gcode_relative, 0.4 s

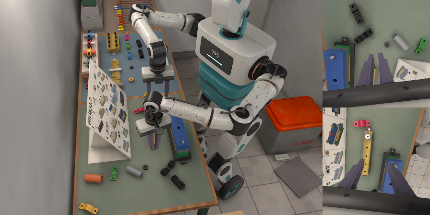R 420 -49 195, 0 0 -100, -90 44 0, 63. L 558 128 138, 0 0 -100, 98 -18 0, 13. Base. Camera 933 717 1110, -39 -56 -73, -82 57 0

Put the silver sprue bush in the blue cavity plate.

T1 G91 G1 X11.4 Y-92.9 Z7.7 A0.1 B-0.4 C-2.7 S58.0
T2 G91 G1 X-37.9 Y-75.3 Z-21.6 A0.1 B-0.1 C0.0 S33.7
